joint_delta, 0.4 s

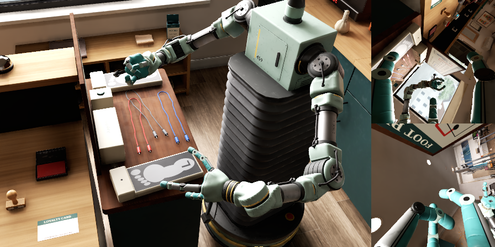R joints 43 35 -38 102 9 9 -79, 622 -97 369, 58 65 48, -45 75 -48, 34, tips 0 29 102, 20 12 147, -20 12 147. L joints 50 48 -26 73 -86 80 -20, 630 284 231, 44 -85 -28, 86 30 42, 142, tips 0 82 147, 71 -41 147, -71 -41 147. Torso joints 408. Base. Camera 1004 905 1122, -38 -62 -68, -87 50 3

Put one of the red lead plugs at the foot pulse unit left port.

R506506427491811162783499t500500500i500500500m500500500 L499500500500500500499500 B500500500
